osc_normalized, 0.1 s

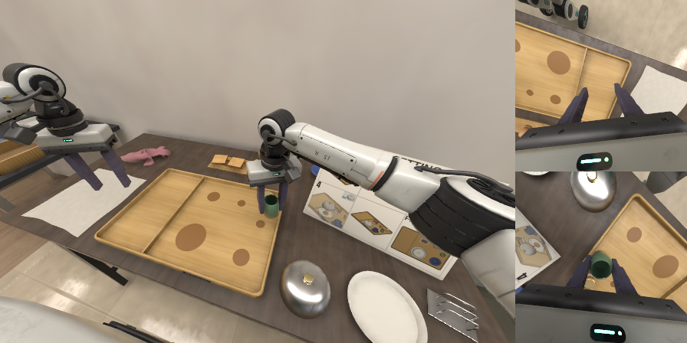R 477 83 959, -1 0 -100, -49 87 0, 47. L 364 522 1037, 0 0 -100, -45 89 1, 64. Base. Head 17 40. Camera 151 25 1376, 73 22 -64, 29 -96 0

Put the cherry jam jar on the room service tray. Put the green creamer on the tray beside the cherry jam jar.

[0.026, 0.080, -0.076, 0.000, 0.002, 0.028, 0.34, 0.000, 0.000, 0.000, 0.000, 0.000, 0.000, 0.00, 0.000, 0.000, 0.000, 0.000, 0.000]
